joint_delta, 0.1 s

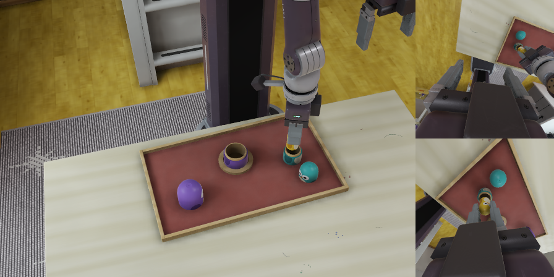R joints -6 64 17 84 1 15 -52, 482 -133 96, 1 0 -100, 85 -53 1, 25. L joints -20 40 3 100 -1 37 20, 475 57 304, 0 0 -100, 0 -100 0, 94. Torso joints 884. Base. Camera 1114 -546 954, -62 20 -76, 37 93 -5

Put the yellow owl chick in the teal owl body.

R500503500497497500496487 B500500500
